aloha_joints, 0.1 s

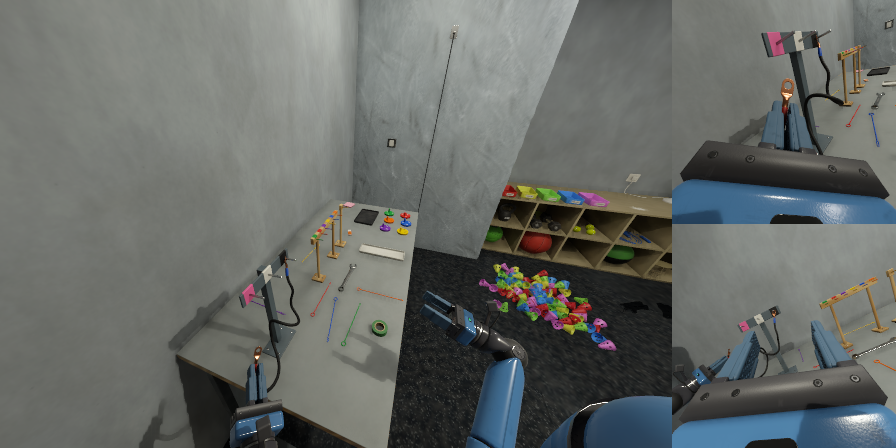R joints 51 9 98 107 -91 125, 490 -381 296, 67 69 28, 74 -62 -27, 70. L joints -43 -25 127 -90 -47 -125, 444 98 241, 99 9 14, 14 -89 -43, 9. Torso joints 662. Base. Camera 117 -24 814, 84 -20 -50, -23 -97 0
[-0.752, -0.440, 2.216, -1.570, -0.829, -2.174, 0.09, 0.882, 0.165, 1.714, 1.868, -1.585, 2.177, 0.74, 0.662, 0.000, 0.000, 0.000]

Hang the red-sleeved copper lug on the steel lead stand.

[-0.744, -0.442, 2.216, -1.569, -0.820, -2.171, 0.00, 0.878, 0.163, 1.717, 1.865, -1.581, 2.178, 0.74, 0.662, -0.006, -0.010, 0.000]
